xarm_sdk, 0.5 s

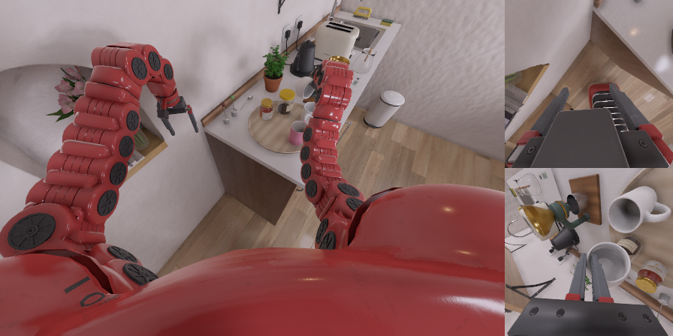R 804 -403 222, 75 -23 -63, -34 68 -65, 9. L 655 169 177, 0 0 -100, 0 -100 0, 80. Camera 152 -12 669, 50 -9 -86, -17 -98 0
right.set_servo_cartesian([803.9, -403.2, 221.7, -134.0, 25.8, -129.6])
right.set_gripper_position(91)
left.set_servo_cartesian([655.2, 168.9, 177.3, -179.9, 0.1, 0.0])
left.set_gripper_position(850)

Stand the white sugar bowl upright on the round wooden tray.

right.set_servo_cartesian([812.6, -343.0, 228.4, -145.1, 0.5, -114.3])
right.set_gripper_position(0)
left.set_servo_cartesian([654.9, 168.9, 177.4, -179.9, 0.1, 0.0])
